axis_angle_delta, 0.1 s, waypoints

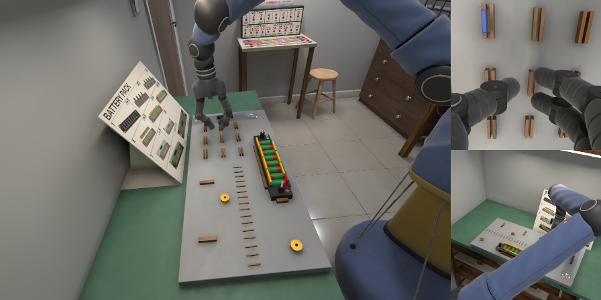R 610 -674 907, -7 5 -100, -87 49 8, 13, tips 0 -18 177, 15 17 178, -15 17 178. Base. Camera 930 -92 1332, -40 -66 -64, -83 55 -5

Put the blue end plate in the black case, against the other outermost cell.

position: 0.6 -6.6 -0.2; rotation: 0.20 0.98 0.03 2.4; thumb: 0.0 -0.1 0.0; index: 0.0 0.0 0.0; middle: 0.0 0.0 0.0
